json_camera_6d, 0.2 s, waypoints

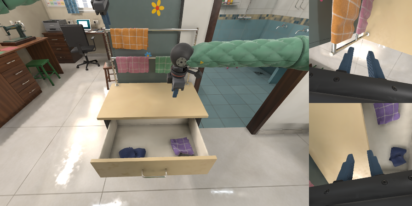R 101 -55 638, -1 59 81, 3 81 -59, 30. L -260 -438 698, -1 49 87, 2 87 -49, 30. Base. Head 0 39. Camera 1362, 0 -77 -64
{"right": {"position": [0.101, -0.055, 0.638], "rotation": [1.000, -0.015, 0.024, 0.026, 0.807, -0.590], "gripper": 0.030}, "left": {"position": [-0.260, -0.438, 0.698], "rotation": [1.000, -0.016, 0.022, 0.024, 0.874, -0.486], "gripper": 0.030}, "base": [0.000, 0.000, 0.000], "head": [0.002, 0.680]}

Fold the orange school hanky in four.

{"right": {"position": [0.084, -0.099, 0.639], "rotation": [1.000, -0.016, 0.023, 0.026, 0.822, -0.569], "gripper": 0.030}, "left": {"position": [-0.260, -0.441, 0.699], "rotation": [1.000, -0.016, 0.021, 0.024, 0.874, -0.485], "gripper": 0.030}, "base": [0.000, 0.000, 0.000], "head": [0.002, 0.680]}
